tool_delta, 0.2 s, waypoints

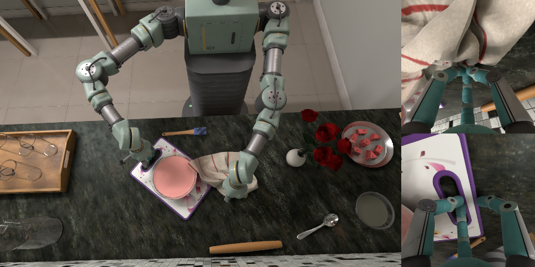R -279 973 263, 1 100 -1, -17 1 98, 20, tips 0 -17 143, 16 16 145, -9 -11 142. L 90 974 91, -6 97 -22, 99 3 -16, 0, tips 0 2 146, 4 -6 146, -6 -5 147. Base. Camera 1899, -4 93 36, 100 4 0

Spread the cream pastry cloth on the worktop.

R511504509498501501486t500498501i499493498m507512501 L502504514499501500537t500476482i471521473m530520472 B500500500
